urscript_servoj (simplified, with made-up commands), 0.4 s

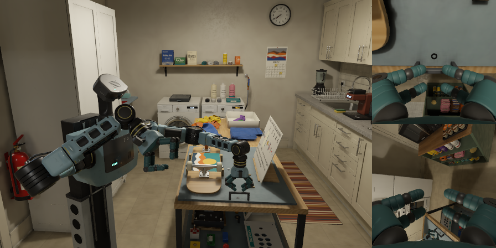R joints 111 59 -74 115 -109 87 33, 541 -228 392, 79 0 -61, -57 -36 -74, 30, tips 19 -23 109, 19 23 109, -19 23 109, -19 -23 109. L joints 78 38 -75 62 79 -92 -135, 593 296 62, 0 0 -100, 92 39 0, 24, tips 19 20 109, 19 -20 109, -19 -20 109, -19 20 109. Torso joints 690. Base. Camera 952 -894 738, -46 85 -26, 88 48 -1
right: servoj([1.9411, 1.0342, -1.2860, 2.0077, -1.8974, 1.5114, 0.5706])
right: rq_move(187)
right: set_thumb([0.019, -0.023, 0.109])
right: set_index([0.019, 0.023, 0.109])
right: set_middle([-0.019, 0.023, 0.109])
right: set_ring([-0.019, -0.023, 0.109])
left: servoj([1.3677, 0.6715, -1.3152, 1.0808, 1.3722, -1.6042, -2.3544])
left: rq_move(200)
left: set_thumb([0.019, 0.020, 0.109])
left: set_index([0.019, -0.020, 0.109])
left: set_middle([-0.019, -0.020, 0.109])
left: set_ring([-0.019, 0.020, 0.109])
set_torso([0.690])
set_base([0.000, 0.000, 0.0000])

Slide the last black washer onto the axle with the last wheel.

right: rq_move(186)
right: set_thumb([0.019, -0.023, 0.108])
right: set_middle([-0.019, 0.023, 0.110])
left: servoj([1.3079, 0.6484, -1.3283, 1.0497, 1.3428, -1.5335, -2.3599])
left: rq_move(221)
left: set_thumb([0.019, 0.018, 0.108])
left: set_index([0.019, -0.016, 0.107])
left: set_middle([-0.019, -0.015, 0.107])
left: set_ring([-0.019, 0.016, 0.107])
set_base([0.000, 0.000, -0.0001])
